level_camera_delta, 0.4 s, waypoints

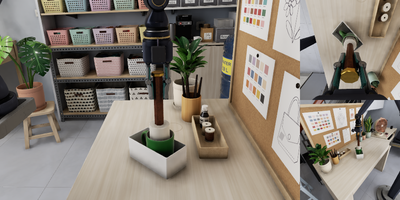R 13 227 605, 0 100 0, 100 0 4, 25. Camera 454, -2 38 92, 100 4 0

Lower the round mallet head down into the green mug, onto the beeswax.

R500500500500500500515
